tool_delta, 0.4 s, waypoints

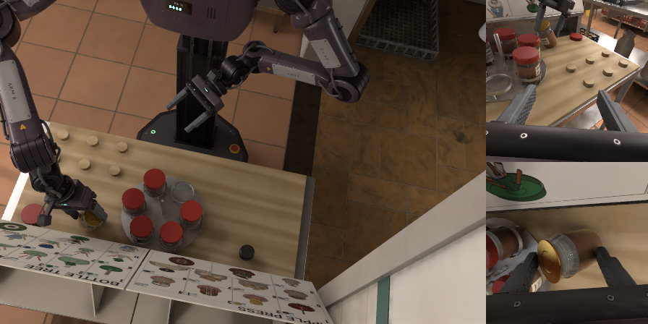R -245 1269 426, 35 93 -14, -92 36 14, 76. L -24 1217 712, -72 34 -60, -64 0 77, 79. Base. Camera 2227, 12 90 43, 99 -13 0

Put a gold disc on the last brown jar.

R497510502511502500496 L500500500 B500500500
